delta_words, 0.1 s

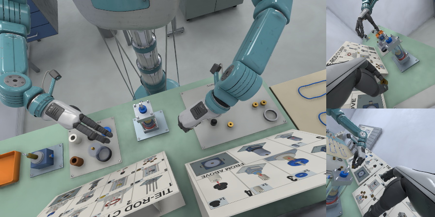R -236 465 169, 46 88 -11, 71 -44 -55, 96, tips 15 -12 123, 21 106 124, 4 106 125. L 34 537 194, 1 100 0, 91 -1 41, 4, tips 15 -35 124, 15 -63 125, 7 -44 63. Base. Camera 669, -9 90 43, 99 10 0

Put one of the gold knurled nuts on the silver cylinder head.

R right 0t500500500i500500500m500500500 L left 48 up 24 away 7 cw 5 close 4t501487495i502514496m500500500 B500500500
